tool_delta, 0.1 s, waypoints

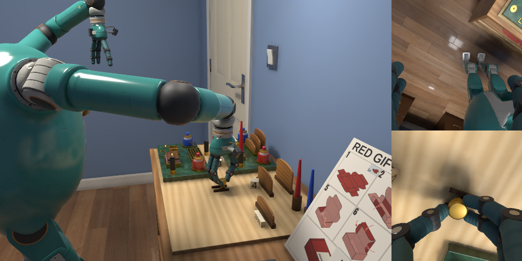R 74 460 917, -1 100 1, -84 0 -54, 16, tips 0 -17 145, 12 16 146, -12 15 146. L -392 124 1352, 0 100 -1, 62 -1 -78, 126, tips 0 75 145, 12 -74 147, -12 -74 147. Base. Camera 507, -1 31 95, 100 3 0

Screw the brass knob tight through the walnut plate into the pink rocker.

R444512460499501476486t500510496i500493498m500493497 L500500501501500500500 B500501500
